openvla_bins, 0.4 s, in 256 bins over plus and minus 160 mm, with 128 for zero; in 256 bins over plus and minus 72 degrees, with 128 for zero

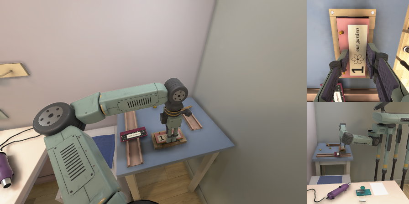R 77 156 538, 0 80 60, 23 59 -78, 35. Base. Camera 499, 0 -80 -60

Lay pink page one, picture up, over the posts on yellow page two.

128 125 126 128 128 128 102 128 128 128
